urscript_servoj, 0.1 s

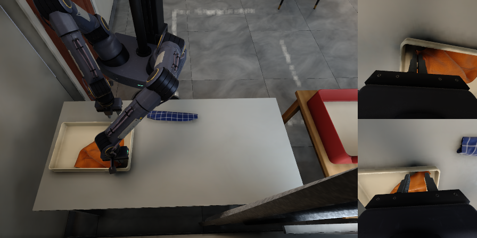R joints -35 48 -3 104 -22 40 31, 396 17 107, 0 0 -100, -35 94 0, 40. L joints 6 66 23 72 -50 58 -120, 580 120 38, 0 0 -100, 40 -92 0, 3. Torso joints 517. Base. Camera 780 466 986, -46 -14 -88, -31 95 1
servoj([-0.6119, 0.8462, -0.0583, 1.8222, -0.3919, 0.7041, 0.5364]) # right
rq_move(163) # right
servoj([0.1046, 1.1497, 0.3980, 1.2513, -0.8750, 1.0162, -2.0881]) # left
rq_move(249) # left
set_torso([0.517])
set_base([0.000, 0.000, 0.0000])

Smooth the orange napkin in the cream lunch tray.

servoj([0.1043, 1.1516, 0.3979, 1.2492, -0.8748, 1.0160, -2.0887]) # left
rq_move(255) # left
set_base([0.000, 0.000, -0.0002])
